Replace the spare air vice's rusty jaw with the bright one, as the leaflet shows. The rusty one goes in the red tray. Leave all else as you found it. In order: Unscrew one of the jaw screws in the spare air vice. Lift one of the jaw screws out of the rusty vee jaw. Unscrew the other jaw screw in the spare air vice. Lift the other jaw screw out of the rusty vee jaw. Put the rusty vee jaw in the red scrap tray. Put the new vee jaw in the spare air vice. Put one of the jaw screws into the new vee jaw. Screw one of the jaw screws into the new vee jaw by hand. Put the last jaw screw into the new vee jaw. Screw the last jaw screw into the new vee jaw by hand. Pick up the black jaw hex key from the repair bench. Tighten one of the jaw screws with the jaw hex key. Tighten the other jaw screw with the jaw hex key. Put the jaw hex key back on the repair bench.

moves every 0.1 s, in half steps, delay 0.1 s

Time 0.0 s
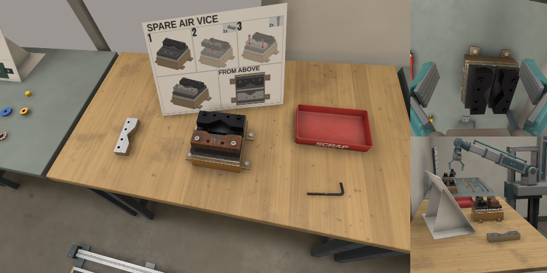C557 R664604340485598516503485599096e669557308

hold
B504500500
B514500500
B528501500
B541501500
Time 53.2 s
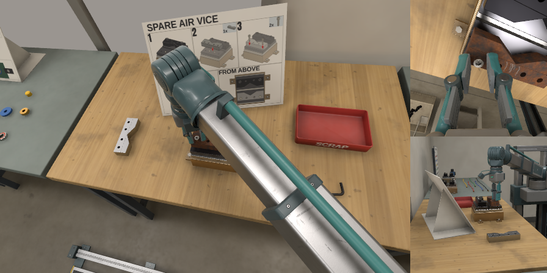C557 R477626331500600500598500518021e492575312

R500500500500626500500
R500500500500628500500
R500500500500628500500
R500500500500628500500
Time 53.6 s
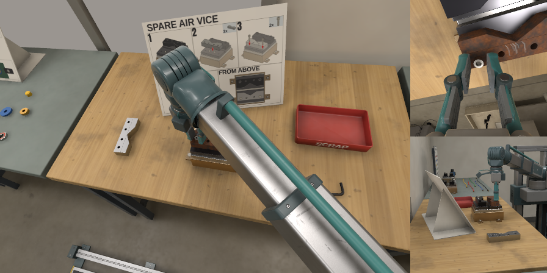C557 R477626331500600500586500449021e492575312

R500500500500628500500
R500500500500628500500
R500500500500628500500
R500500500500628500500
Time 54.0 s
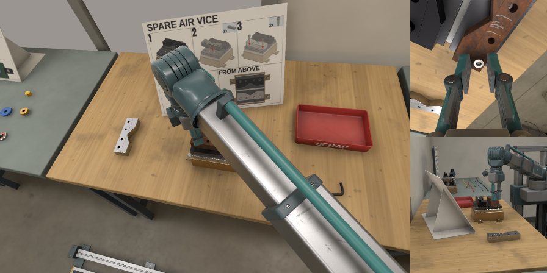C557 R477626331500600500525500403021e492575312

R500500500500628500500
R500500500500628500500
R500500500500628500500
R500500500500628500500
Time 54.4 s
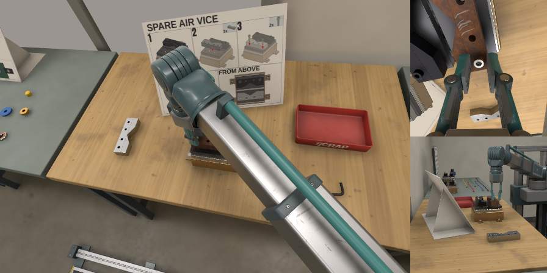C557 R477626331500600500450500413021e492575312

R500500500500628500500
R500500500500628500500
R500500500499628502500
R500500500499628502500
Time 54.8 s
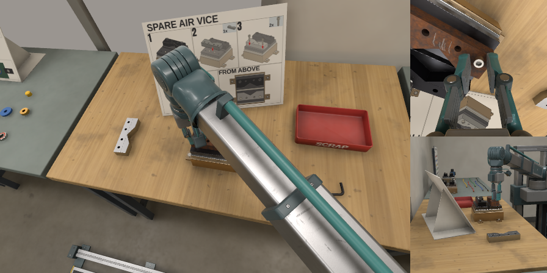C557 R477626331500600500404500473021e492575312

R500500500500628500500
R500500500500628500500
R500500500500628500500
R500500500500628500500
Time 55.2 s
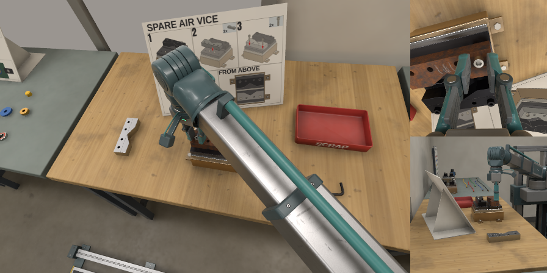C557 R477626331500600500418500557021e492575312

R500500500500628500500
R500500500500628500500
R500500500500628500500
R500500500500628500500
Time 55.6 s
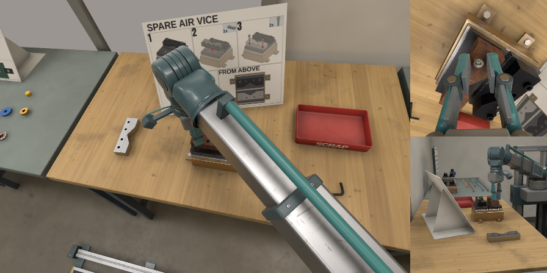C557 R477626331500600500472500596021e492575312

R500500500500620500479
R500500500500582500500
R500500500500530500500
R500500500500462500500
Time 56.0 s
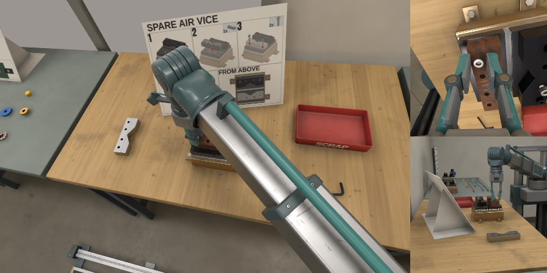C557 R477626331500600500543500590013e492575312

R500500500500408500500
R500500500500376500500
R500500500500366500500
R500500500500364500500
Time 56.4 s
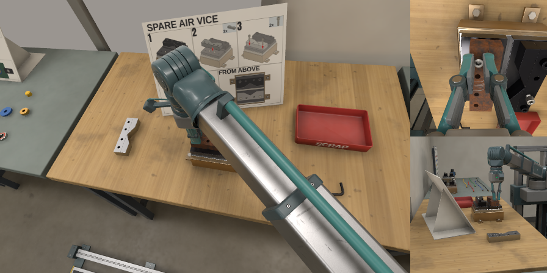C557 R477626331500600500502500600011e492575312

R500500500500364500500
R500500500500364500500
R500500500500364500500
R500500500500362500500
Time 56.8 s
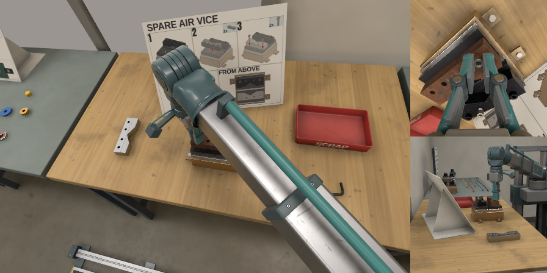C557 R477626331500600500428500569010e492575312

R500500500500362500500
R500500500500364500500
R500500500500364500500
R500500500500364500500
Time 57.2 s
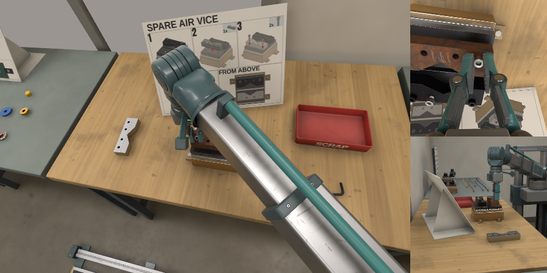C557 R477626331500600500400500494010e492575312

R500500500500364500500
R500500500500364500500
R500500500500364500500
R500500500500364500500
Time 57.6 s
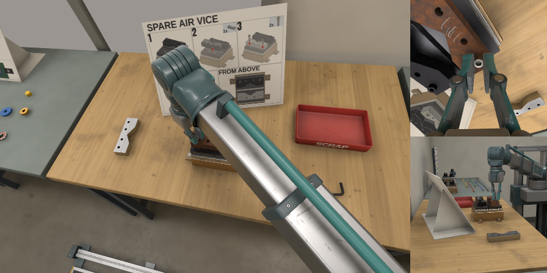C557 R477626331500600500437500422010e492575312

R500500500500364500500
R500500500500362500500
R500500500500362500500
R500500500500364500500
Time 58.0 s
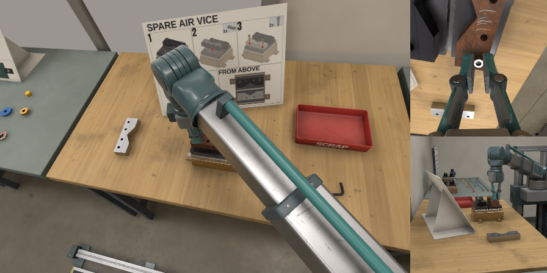C557 R477626331500600500514500401010e492575312

R500500500500364500500
R500500500500364500500
R500500500500364500500
R500500500500364500500
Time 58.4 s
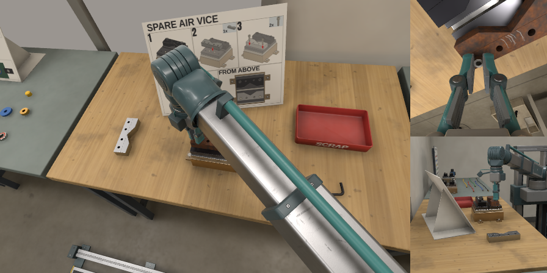C557 R477626331500600500583500444010e492575312

R500500500500370500500
R500500500500408500500
hold
hold
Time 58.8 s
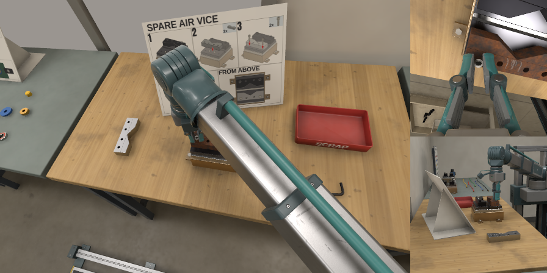C557 R477626331500600500599500516010e492575312

hold
hold
R500500500500496500510
R500500500500500500500
R500500500500536500500
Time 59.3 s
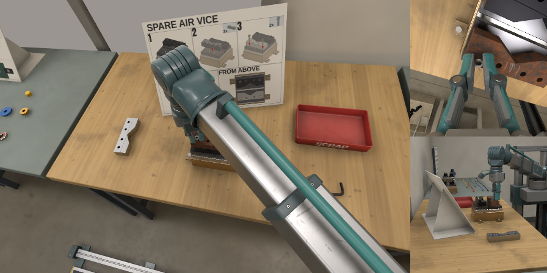C557 R477626331500600500598500522010e492575312

R500500500500582500500
R500500500500614500500
R500500500500626500500
R500500500500628500500
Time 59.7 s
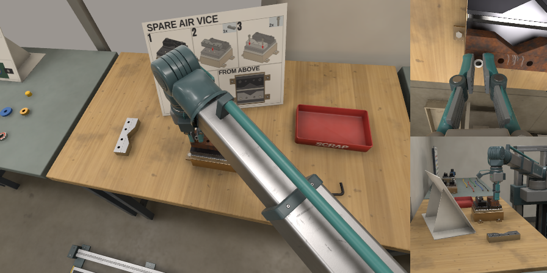C557 R477626331500600500599500485012e492575312

R500502500500628500500
R500500500500628500500
R500500500500628500500
R500500500500628500500
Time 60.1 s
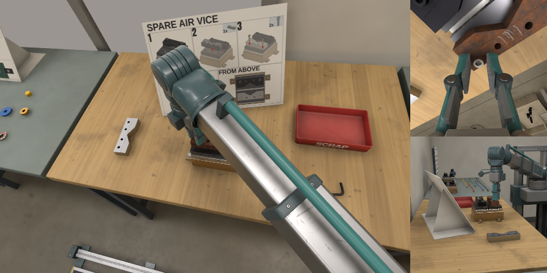C557 R477626331500600500560500420021e492575312

R500500500500628500500
R500500500500628500500
R500500500500628500500
R500500500500628500500
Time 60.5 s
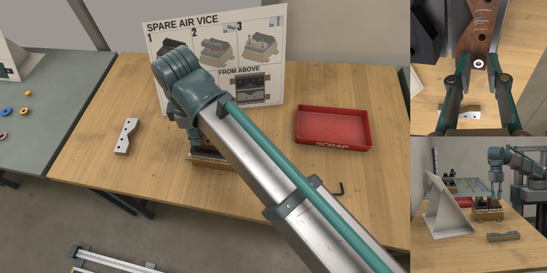C557 R477626331500600500477500403021e492575312

R500500500500628500500
R500500500500628500500
R500500500500628500500
R500500500500628500500
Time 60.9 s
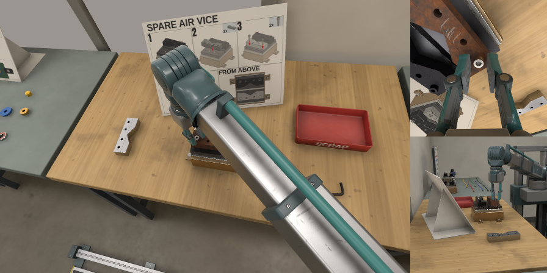C557 R477626331500600500421500439021e492575312

R500500500500628500500
R500500500500628500500
R500500500500628500500
R500500500499628502500
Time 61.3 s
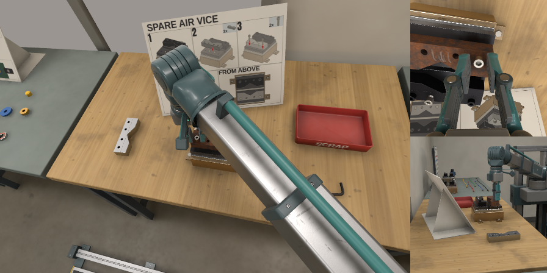C557 R477626331500600500401500512021e492575312

R500500500499628502500
R500500500500628500500
R500500500500628500500
R500500500500628500500
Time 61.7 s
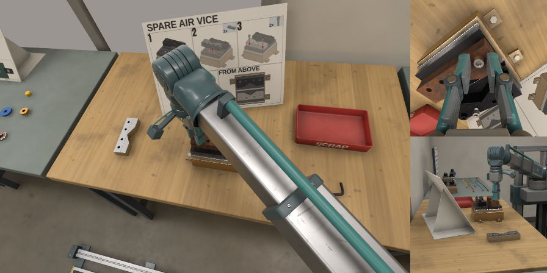C557 R477626331499600500438500578021e492575312

R500500500500628500500
R500500500500628500500
R500500500500620500479
R500500500500582500500
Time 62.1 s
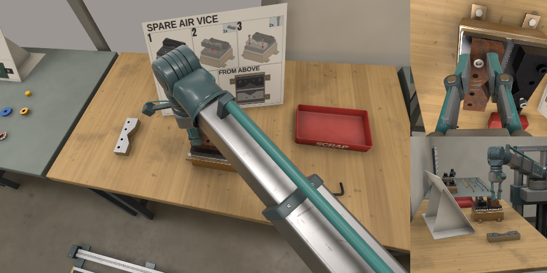C557 R477626331500600500510500599021e492575312

R500500500500530500500
R500500500500462500500
R500500500500408500500
R500500500500376500500
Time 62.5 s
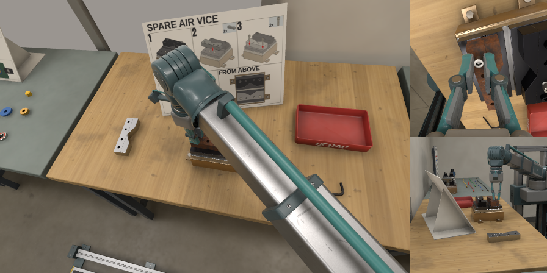C557 R477626331500600500537500593012e492575312

R500500500500366500500
R500500500500364500500
R500500500500364500500
R500500500500364500500
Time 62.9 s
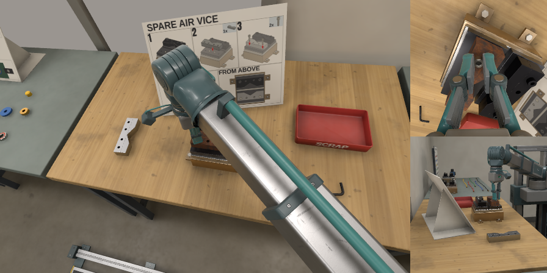C557 R477626331500600500462500592010e492575312

R500500500500364500500
R500500500500364500500
R500500500500364500500
R500500500500362500500
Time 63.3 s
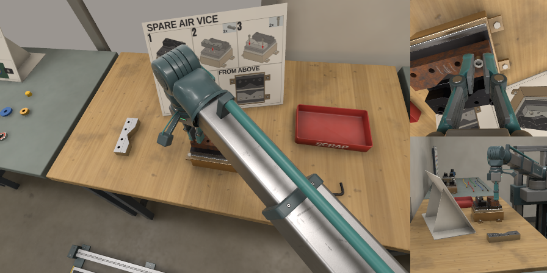C557 R477626331500600500406500535010e492575312

R500500500500362500500
R500500500500364500500
R500500500500364500500
R500500500500364500500
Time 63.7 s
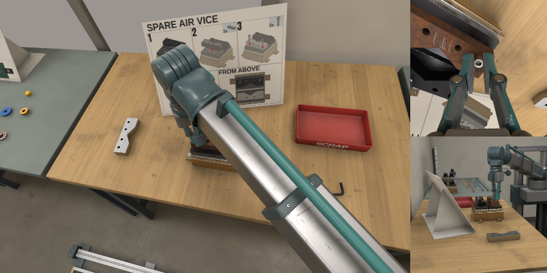C557 R477626331500600500411500454010e492575312

R500500500500364500500
R500500500500364500500
R500500500500364500500
R500500500500362500500
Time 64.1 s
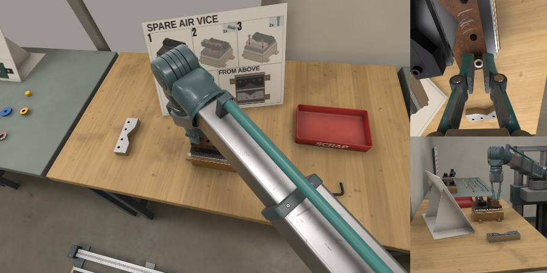C557 R477626331500600500473500404010e492575312

R500500500500362500500
R500500500500364500500
R500500500500364500500
R500500500500364500500
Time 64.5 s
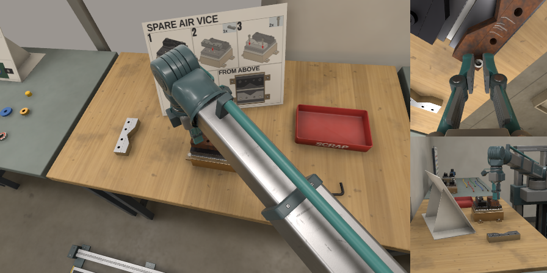C557 R477626331500600500553500415010e492575312

R500500500500364500500
R500500500500364500500
R500500500500370500500
R500500500500408500500
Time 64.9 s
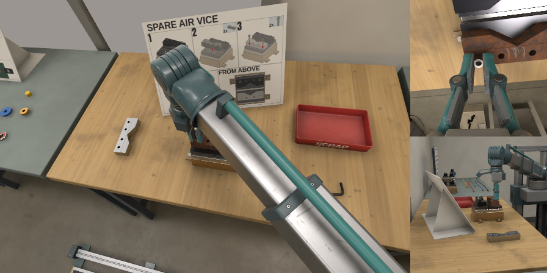C557 R477626331500600500600500492010e492574312

hold
hold
hold
hold
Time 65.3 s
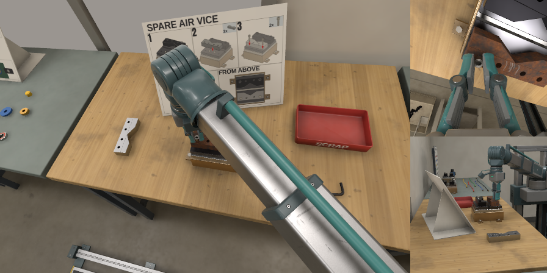C557 R477626331500600500598500522010e492574312

R500500500500496500510
R500500500500500500500
R500500500500536500500
R500502500500582500500
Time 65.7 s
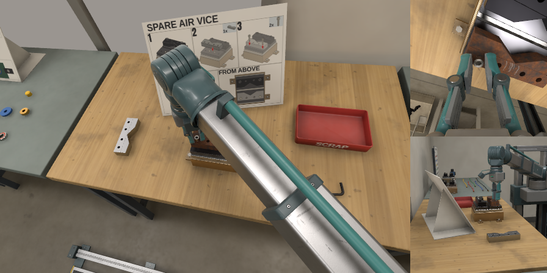C557 R477626331500600500598500522020e492574312

R500500500500614500500
R500500500500626500500
R500500500500628500500
R500500500500628500500
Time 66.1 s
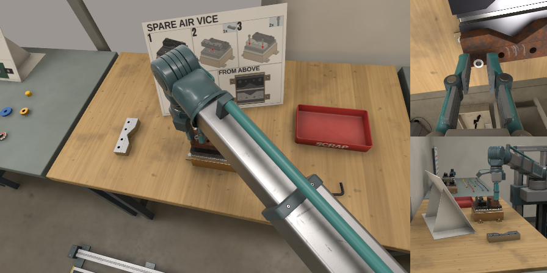C557 R477626331500600500590500457021e492575312

R500500500500628500500
R500500500500628500500
R500500500500628500500
R500500500500628500500
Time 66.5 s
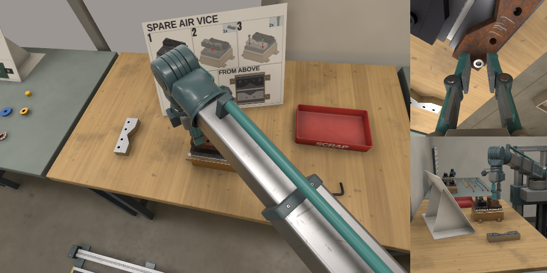C557 R477626331500600500525500403021e492575312

R500500500500628500500
R500500500500628500500
R500500500500628500500
R500500500500628500500
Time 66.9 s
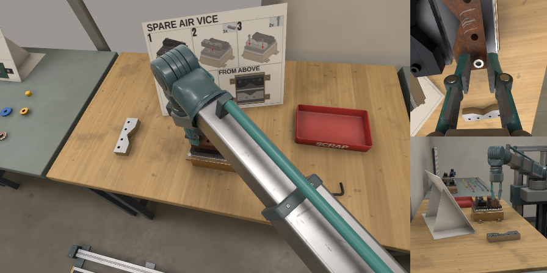C557 R477626331500600500459500409021e492575312

R500500500500628500500
R500500500500628500500
R500500500500628500500
R500500500500628500500
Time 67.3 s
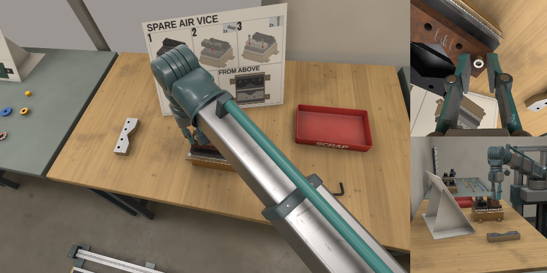C557 R477626331500600500407500464021e492575312

R500500500500628500500
R500500500500628500500
R500500500500628500500
R500500500500628500500
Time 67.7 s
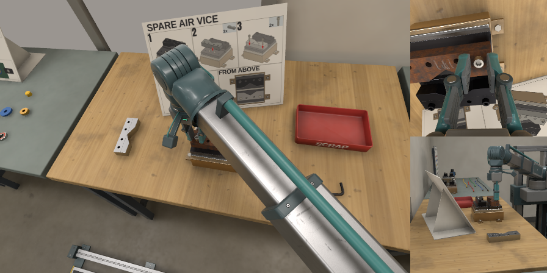C557 R477626331500600500413500549021e492575312

R500500500502628501500
R500500500502628501500
R500500500500628500500
R500500500500628500500
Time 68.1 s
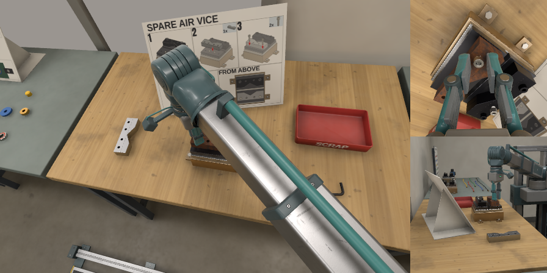C557 R477626331500600500472500596021e492575312

R500500500500628500500
R500500500500620500479
R500500500500582500500
R499500502500530500500
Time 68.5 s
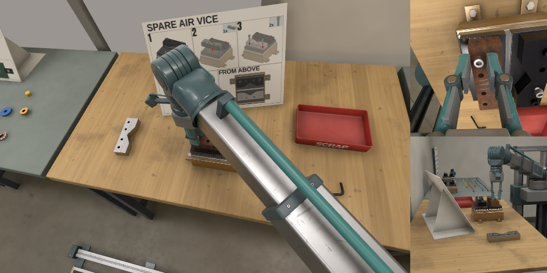C557 R477626331500600500536500593018e492575312

R500500500500462500500
R500500500500408500500
R500500500500376500500
R500500500500366500500
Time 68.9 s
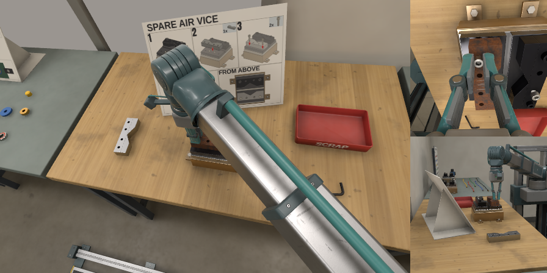C557 R477626331500600500512500599011e492574312

R500500500500364500500
R500500500500364500500
R500500500500364500500
R500500500500364500500
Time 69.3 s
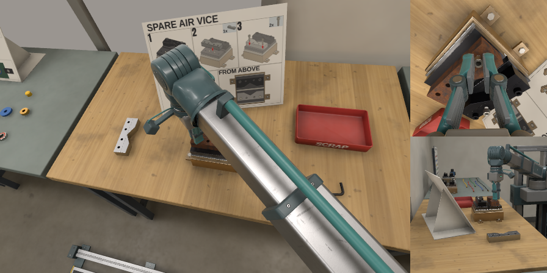C557 R477626331500600500436500576010e492574312

R500500500500364500500
R500500500500362500500
R500500500500362500500
R500500500500364500500
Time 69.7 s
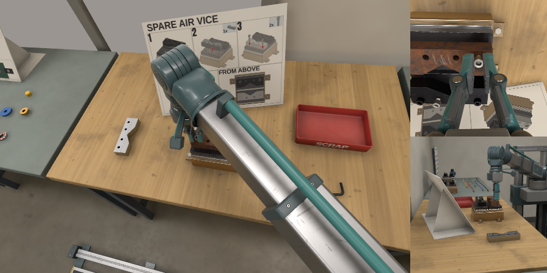C557 R477626331500600500400500493010e492574312

R500500500500364500500
R500500500500364500500
R500500500500364500500
R500500500500364500500
